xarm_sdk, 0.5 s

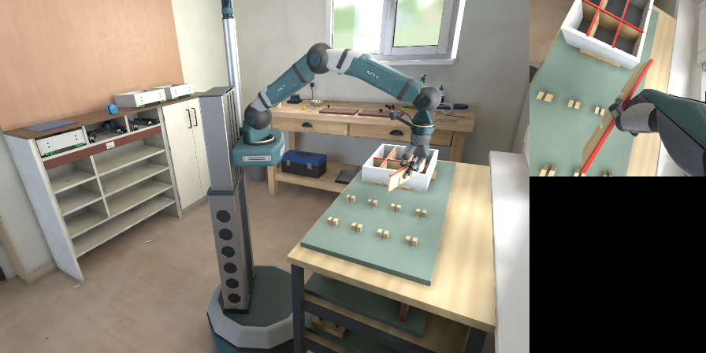R 566 -277 167, -47 -37 -80, 63 49 -60, 0, tips 42 77 91, 22 63 126, 5 40 64. Base. Camera 240 -1249 588, -12 91 -40, 99 11 -6
arm.set_servo_cartesian([566.5, -276.9, 167.2, -143.0, 0.0, 128.3])
arm.set_gripper_position(0)
arm.move_thumb(41.7, 76.9, 91.0)
arm.move_index(22.1, 62.7, 126.0)
arm.move_middle(5.1, 40.0, 64.0)
base.move(0.0, 0.0, 0.0)

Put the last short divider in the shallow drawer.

arm.set_servo_cartesian([624.5, -111.8, 166.4, -142.4, -0.5, 100.4])
arm.move_thumb(37.0, 79.4, 88.9)
arm.move_index(23.7, 59.1, 125.3)
arm.move_middle(5.1, 39.4, 64.6)
